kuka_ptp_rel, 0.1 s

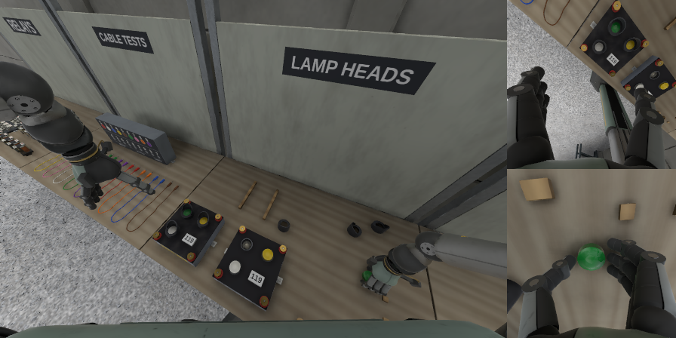R joints 70 82 -124 108 -39 -17 -44, 283 -466 22, -1 0 -100, -89 46 1, 46, tips 0 -33 145, 23 31 146, 0 31 146, -23 31 147. L joints 149 63 -142 120 -81 22 -122, 425 380 391, -1 0 -100, 17 -98 0, 126, tips 0 76 145, 23 -74 147, 0 -74 147, -23 -74 147. Torso joints 924. Base. Camera 134 -1 801, 69 -1 -72, -1 -100 0

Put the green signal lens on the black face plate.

R: GRIP(25.3)
R: SET_middle({middle_x 0.0, middle_y -1.1, middle_z 0.1})
